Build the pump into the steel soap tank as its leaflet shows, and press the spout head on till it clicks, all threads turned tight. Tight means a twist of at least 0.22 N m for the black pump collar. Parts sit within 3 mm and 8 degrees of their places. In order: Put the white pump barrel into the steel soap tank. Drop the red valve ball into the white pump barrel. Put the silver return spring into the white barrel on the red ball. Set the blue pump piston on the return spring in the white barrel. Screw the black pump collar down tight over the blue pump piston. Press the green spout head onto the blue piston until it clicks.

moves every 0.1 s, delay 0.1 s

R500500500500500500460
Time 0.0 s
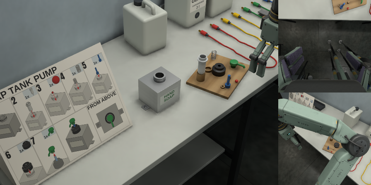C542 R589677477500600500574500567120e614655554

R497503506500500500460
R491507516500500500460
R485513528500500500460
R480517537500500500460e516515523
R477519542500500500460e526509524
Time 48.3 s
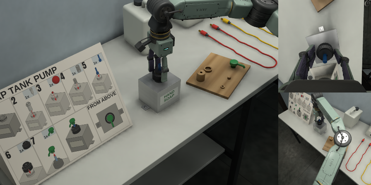C542 R512718520500600500553500415058e597674548

R500500500500444500500
R500501500500444500500
R500500499500445500500
R500499499500444500500
R500500500500444500500
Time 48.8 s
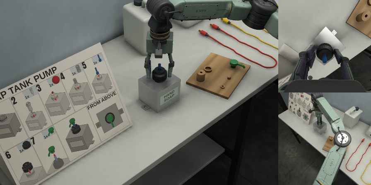C542 R512717520500600500600500502058e596677548

R500501500500451500486
R500501500500488500500
R500500500500529500500
R500500500500549500500
R499500500500552500500
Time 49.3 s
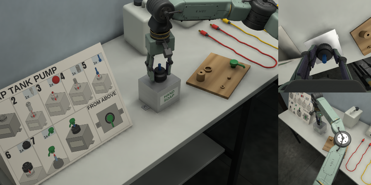C542 R513718520500600500598500522050e596678548

R499500500500552500493
R499500500500553500504
R499500500501553500500
R499500500501553500500
R499500500500554500500
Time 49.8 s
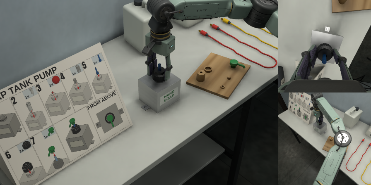C542 R513718520500600500574500432049e596675548

R498500500500554501500
R498500500500553501500
R498500500500552500500e500498499
R498500500500552500500
R498500501501553501500
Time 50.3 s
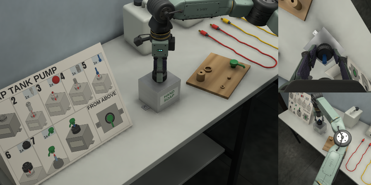C542 R513718520501600500485500401049e597673548

R498500501501553501500
R498500501501552500500
R498500501501554500500
R498500501501553500500
R498500501501552500500
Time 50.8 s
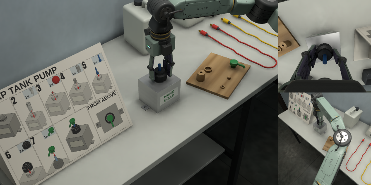C542 R513718520500600499410500457049e598670548

R499500502501554500500
R499500502501553500500
R499500502501552500500
R499500501501553500500
R499500501500549499500
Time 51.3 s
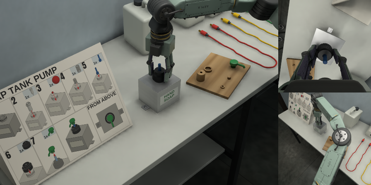C542 R512718520500600500414500550049e599667547

R499500501500532499500
R500500501500512500500
hold
hold
R500500501500494500510
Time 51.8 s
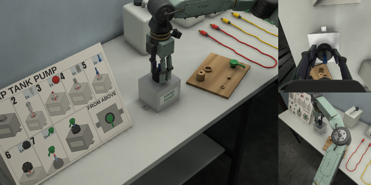C542 R512718520500600500439500579049e599665546

R500500501500485500508
R499500501500469500500
R500499500500453500500
R500500500500446500500
R500500500500444500500
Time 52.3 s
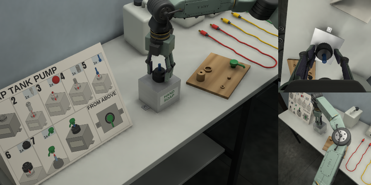C542 R512718520500600500407500537058e599666546

R500500500500444500500
R500500499500444500500
R500501500501444500500
R500500500500444500500
R500500500500444500500
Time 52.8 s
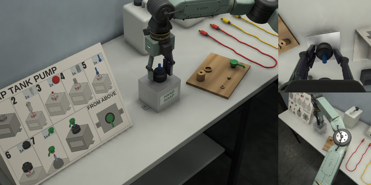C542 R512718520500600500422500438058e598670547

R500500500500445500500
R500500500500445500500
R500500500500444500500
R500501500500443500500
R500500500500444500500
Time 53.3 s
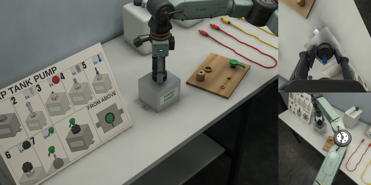C542 R512718520500600500514500401058e597674548

R500500499500445500500
R500500500500444500500
R500500500500443500500
R500500500500445500500
R500500500500445500500
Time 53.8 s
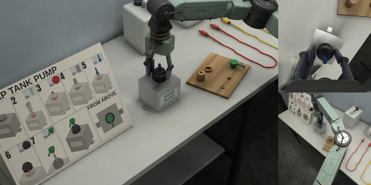C542 R512718520500600500592500461058e596676548

R500500500500444500500
R500500500500444500500
R500500500500451500487
R500500500500488500500
R500500500500529500500
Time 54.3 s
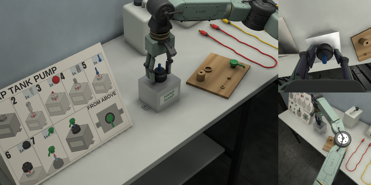C542 R512718520500600500586500550058e596678549

R500500500500549500500
R500500500500552500500
R500501500500552500500
R499501499500553500500
R498501499500552500500
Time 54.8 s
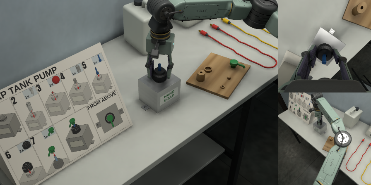C542 R513718520500600500593500464050e596676549

R498501500500552501493
R498501500500553501504e501500501
R498501500500552501500
R498501500500552501500
R497501500500553501500
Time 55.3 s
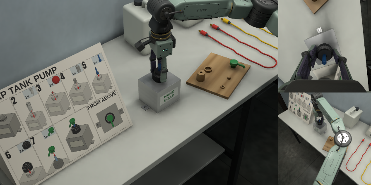C542 R513718520500600500523500403049e597675549

R497501501501552501500
R497501501501554501500
R497501501501553501500
R498501501500553500500
R498501502500553500500
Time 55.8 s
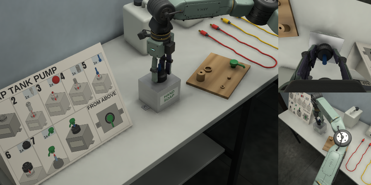C542 R513718520500600500433500426049e597672548

R498501502501553500500
R498501502501554500500
R499501502501552500500
R499501502501553500500
R499501502501553500500
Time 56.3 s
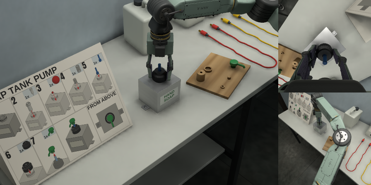C542 R512718520500600500401500514049e598669547

R499501502500554500500
R500501502500549500500
R500501502500531500500
R500501501500512499500
hold
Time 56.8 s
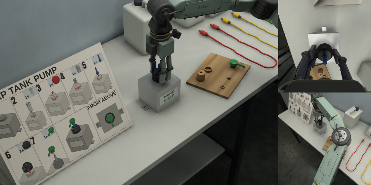C542 R512718520500600500438500579049e599665546

hold
R500501501500494500510
R500501501500485500508
R500500501500469500500
R500500500500455500500
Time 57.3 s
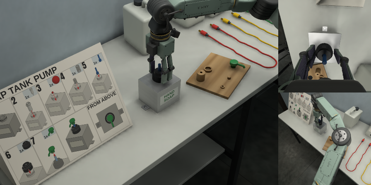C542 R512719520500600500428500569058e599666546

R500500500500448500500
R500500500500448500500
R500500500500447500500
R500500500500448500500
R500500500500448500500
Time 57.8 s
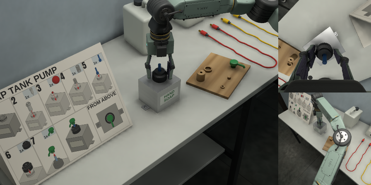C542 R512719520500600500402500481058e598669547

R500500500500447500500
R500500500500447500500
R500500500500448500500
R500500500500447501500
R500500499500446500500
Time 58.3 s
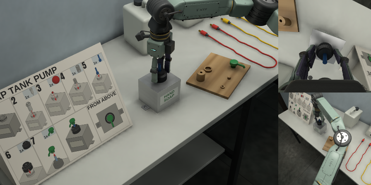C542 R512718520500600500460500408058e597673548

R500501500500447500500
R500500500500448500500
R500500500500448500500
R500500500500447500500
R500500500500448500500
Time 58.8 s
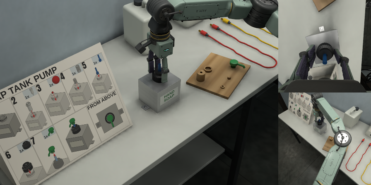C542 R512719520500600500554500416058e596675548

R500500500500447500500
R500500500500448500500
R500500500500447500500
R500500500500448500500
R500501500500448500500
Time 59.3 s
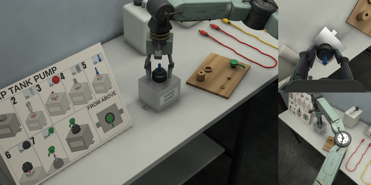C542 R512718520500600500600500498058e596677549

R500500500500446500500
R500500500500448500500
R500500499500448500500
R500500499500450500500
R500500500500469500500
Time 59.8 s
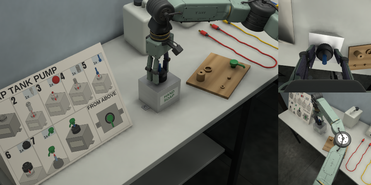C542 R512719520500600500557500582058e595679549

R500500501500489500500
hold
R500500500
R500500500500504500487
R500500500500522500500
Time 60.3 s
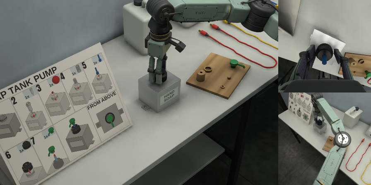C542 R512719520500600500542500591058e595679549

R500500500500542500500
R500500500500553500500
R500500500500553500500
R500500500500554500500
R500500500500554500493
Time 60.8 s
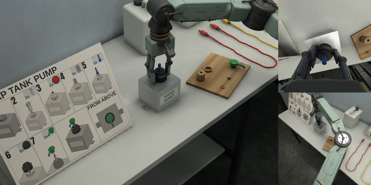C542 R512719520500600500595500532050e596678549

R499500500500553500504
R499500500500553500500e499500499
R499500500500555500500
R499500500500554500500
R498500500500553500500
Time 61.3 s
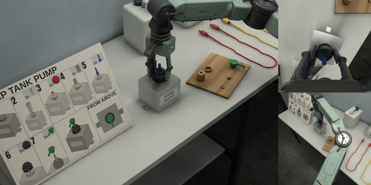C542 R513719520500600500579500438050e596677549

R498500500500554500500
R498500500500555500500
R498500500500555500500
R498500500500555500500
R498500501500555501500
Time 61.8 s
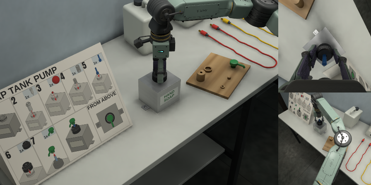C542 R513719520501600500490500400050e597674549

R498500501500553501500
R498500501500553501500
R498501501500554500500
R498501501500553500500
R498501502501553500500
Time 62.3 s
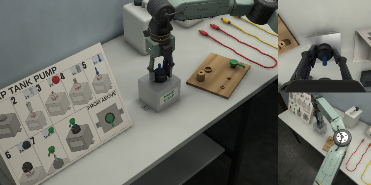C542 R513719520500600500411500454050e597671548

R498501502501552500500
R499500502501545500500
R499500502501536500500
R499500502501526500500
R499500502500519500500
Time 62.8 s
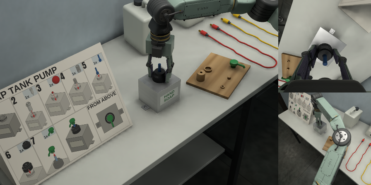C542 R513719520500600500405500532050e598668547

R499500502500513500500
R499500502501509500500
hold
hold
hold
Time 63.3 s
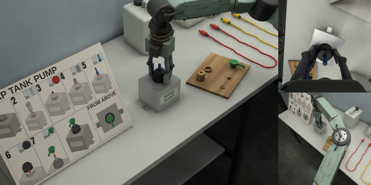C542 R512719520500600500412500548050e598667546

R499500502500501500490
hold
R499500502500505500500
R499500502500514500500
R499500502500518500500
R500500502500516500500
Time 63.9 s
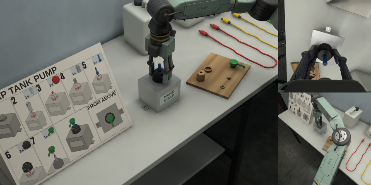C542 R512719520500600500419500558049e598667546

R499500501500511500500
R499500501500507500500
hold
hold
R500500500500500500500
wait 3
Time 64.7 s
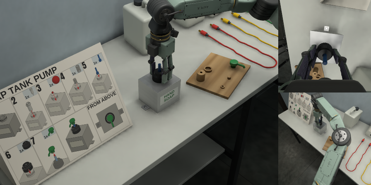C542 R513719520500600500425500566049e599666546

hold
hold
hold
hold
R500500500500500500510
R500500500500500500509
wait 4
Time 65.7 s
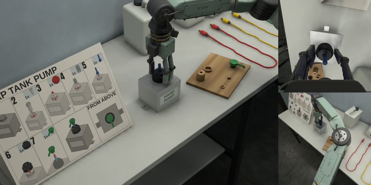C542 R513719520500600500425500566058e599666546

R499486500500503500500
R500472501500502500500
R509461505500491501500
R521462512500479500487
R534474521500474500500e528492527
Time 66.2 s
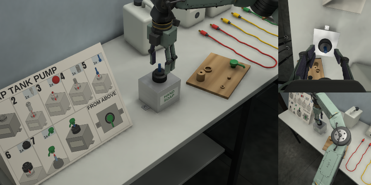C542 R515707522500600500420500560058e600662545

R542491525500474500500e535503539
R547500529500474500500e542505542
R548502529500474499500e544505537
R548503528500474499500
R548503528500474499500
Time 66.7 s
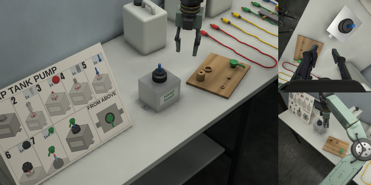C542 R539703536499600501401499515045e620661563

R548503528500474499500
R548503528499474499500
R548504529499474499500
R547505528500475499500e548512517
R547511528500474499500e548516515
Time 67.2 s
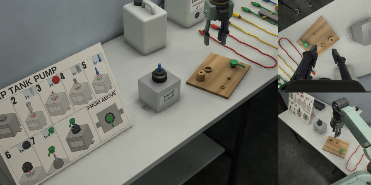C542 R564704551499600500405499468045e645666577

R544519526500474499500e546521513
R537531522500474499500e542520509
R529540517500474499500e538512504
R519544510500474499500e526516504
R511544506500475499500e514521505
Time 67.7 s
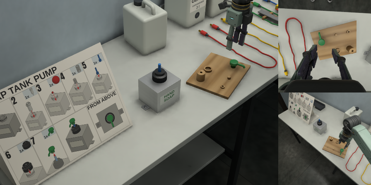C542 R584719562499600500431500428045e669675582

R504533502500484500500e505519504
R501520500
R500508500500500500500
hold
hold
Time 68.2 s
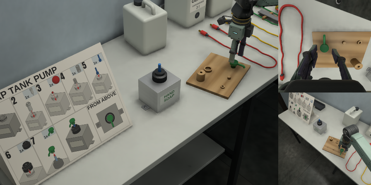C542 R586732563500600500446500416046e673682584

hold
R501509500
R501519500
R501520500
R501514500
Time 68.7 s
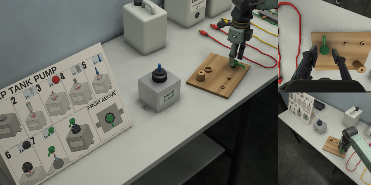C542 R586737563500600500446500416045e673684584

R501507500500499500500
hold
R500500500
R500500500500500500475
hold
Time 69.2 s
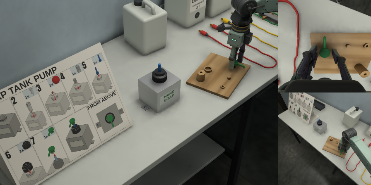C542 R586739563500600500447500415045e674686585

hold
hold
hold
hold
hold
